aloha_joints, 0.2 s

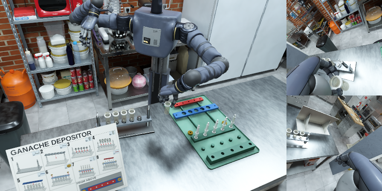R joints 87 73 -44 137 -92 103 -120, 379 -270 402, 0 0 -100, 100 0 0, 96, tips 15 -12 123, 21 106 124, 4 106 125, -13 107 122, -28 104 102. L joints 73 48 -60 73 110 -94 -74, 556 271 244, 0 0 -100, 17 98 0, 27, tips 15 -24 125, 24 -66 126, 6 -67 125, -10 -43 56, -22 -42 51. Torso joints 830. Base. Camera 1364 475 914, -74 -31 -60, -40 92 2
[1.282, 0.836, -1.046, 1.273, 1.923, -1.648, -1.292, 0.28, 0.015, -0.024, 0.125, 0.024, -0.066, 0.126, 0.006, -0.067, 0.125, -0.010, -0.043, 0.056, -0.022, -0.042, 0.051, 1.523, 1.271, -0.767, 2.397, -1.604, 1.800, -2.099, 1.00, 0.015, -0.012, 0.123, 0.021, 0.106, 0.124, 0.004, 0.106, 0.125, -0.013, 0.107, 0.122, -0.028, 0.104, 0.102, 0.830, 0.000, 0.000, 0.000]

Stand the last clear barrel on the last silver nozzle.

[1.308, 0.713, -1.055, 1.251, 1.918, -1.707, -1.323, 0.13, 0.016, -0.038, 0.121, 0.023, -0.059, 0.124, 0.006, -0.060, 0.123, -0.011, -0.042, 0.056, -0.022, -0.042, 0.051, 1.522, 1.273, -0.767, 2.397, -1.604, 1.798, -2.100, 1.00, 0.015, -0.012, 0.123, 0.021, 0.106, 0.124, 0.004, 0.106, 0.125, -0.013, 0.107, 0.122, -0.028, 0.104, 0.102, 0.830, 0.000, 0.000, 0.000]
